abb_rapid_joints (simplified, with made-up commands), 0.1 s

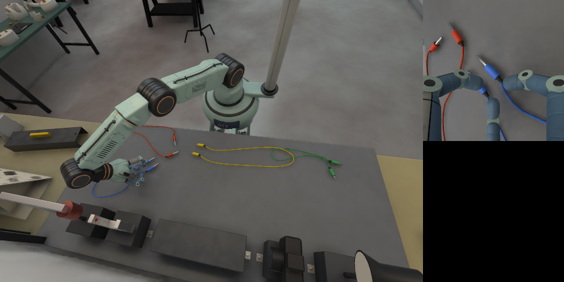R joints 35 58 42 7 107 2, 423 -305 36, -46 36 -81, 63 -51 -58, 30, tips 0 -23 133, 20 11 132, -20 11 132. Torso joints 205. Base. Camera 683 114 753, -51 -18 -84, -18 98 -9
MoveAbsJ [35.2,57.9,42.1,6.8,107.3,2.1], v10, fine, tool0;
g_MoveTo 30.1;
Set_thumb [0.0,-23.5,133.0];
Set_index [19.9,11.2,132.3];
Set_middle [-19.9,11.2,132.3];
Set_torso [205.0];
Set_base [0.0,0.0,0.0];

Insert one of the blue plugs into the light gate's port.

MoveAbsJ [34.8,57.9,44.5,6.6,106.8,1.7], v100, fine, tool0;
g_MoveTo 21.5;
Set_thumb [0.0,-18.5,132.0];
Set_index [15.9,9.2,132.3];
Set_middle [-15.9,9.2,132.3];
Set_base [-0.1,0.2,0.0];
